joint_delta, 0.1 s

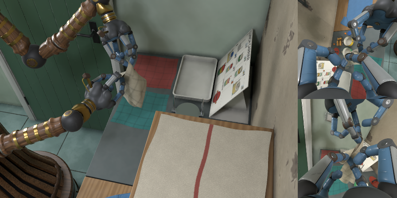R joints 22 7 -42 96 78 -45 47, 692 143 1175, 45 89 -7, 78 -43 -45, 0, tips 0 -5 175, 34 0 132, -2 10 177, -34 0 132. L joints -8 23 20 111 31 -109 42, 732 176 1234, 42 -53 -74, -78 -62 0, 0, tips 0 6 176, 34 0 132, -1 -10 177, -34 0 132. Torso joints 621. Base. Camera 999 -806 2155, -13 65 -75, 99 13 -6

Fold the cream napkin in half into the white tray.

R509487505515494483501500t500506497i500500500m501488493r500500500 L500500500500500500500501t500493496i500500500m501510494r500500501
